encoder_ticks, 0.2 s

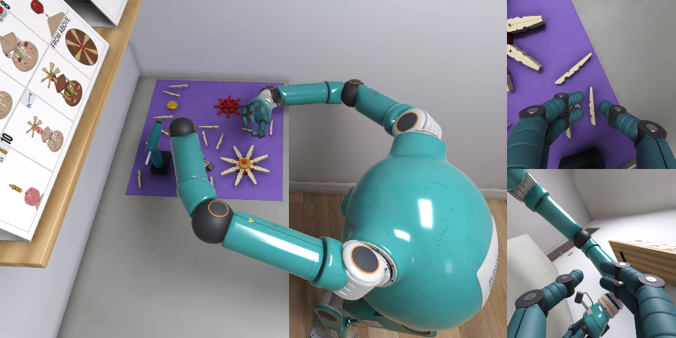R joints 73 53 -40 90 -2 61 116, 498 -32 211, -23 89 38, 57 -19 80, 20, tips 0 -19 146, 12 18 147, -12 18 147. L joints 128 48 -97 70 -69 81 133, 616 123 50, 0 -1 -100, 5 100 -1, 18, tips 0 18 146, 12 -17 147, -12 -17 147. Torso joints 380. Base. Camera 118 604 1067, 29 -49 -82, -87 -50 -1
2876,2656,1595,3072,2029,2742,3367,20,0,-19,146,12,18,147,-12,18,147,3500,2599,947,2848,1258,2974,3564,18,0,18,146,12,-17,147,-12,-17,147,380,0,0,2048

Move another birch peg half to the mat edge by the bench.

2876,2656,1595,3072,2029,2743,3367,20,0,-19,146,12,19,147,-12,18,147,3481,2589,943,2841,1248,2958,3559,19,0,19,146,12,-18,147,-12,-17,147,380,0,0,2048
